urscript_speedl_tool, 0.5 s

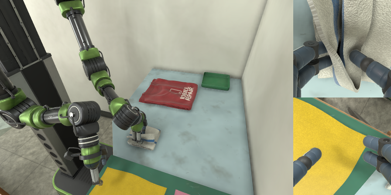R -200 557 311, 0 100 1, -18 0 98, 55, tips 0 -37 145, 12 36 147, -12 36 146. L -62 636 531, 7 99 9, 37 -11 92, 19, tips 0 18 143, 12 -18 145, -12 -18 145. Base. Camera 676, -4 60 80, 100 6 0

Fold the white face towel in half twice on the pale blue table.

speedl(in_tool([0.013, -0.010, -0.001, 0.00, 0.00, 0.00]), a=5) # right
rq_move(143) # right
set_thumb([0.000, 0.000, 0.000]) # right
set_index([0.000, 0.000, 0.000]) # right
set_middle([0.000, 0.000, 0.000]) # right
speedl(in_tool([0.000, -0.029, -0.009, 0.09, 0.00, 0.00]), a=5) # left
rq_move(235) # left
set_thumb([0.000, 0.009, 0.008]) # left
set_index([0.000, -0.003, 0.004]) # left
set_middle([0.000, -0.004, 0.004]) # left
set_base([0.000, 0.000, 0.000])
